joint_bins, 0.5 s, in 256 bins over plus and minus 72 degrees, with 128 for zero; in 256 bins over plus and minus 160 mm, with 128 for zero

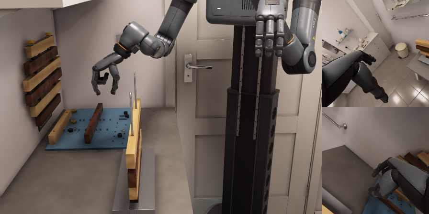R joints 4 26 -19 109 -11 -89 73, 538 -316 278, 8 0 -100, 66 -75 5, 21, tips 17 19 124, 26 70 125, 6 44 75, -13 40 67. L joints 21 8 -12 128 -10 -115 30, 509 216 464, 0 0 -100, -94 -33 0, 96, tips 17 13 122, 29 -106 123, 6 -107 125, -18 -107 121. Torso joints 896. Camera 1424 490 627, -79 -51 -33, -54 84 -2

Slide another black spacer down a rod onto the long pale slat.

93 137 135 135 131 163 128 44 128 135 128 129 128 128 128 129 128 128 128 129 128 128 128 128 128 128 128 255 128 128 128 128 128 128 128 128 128 128 128 128 128
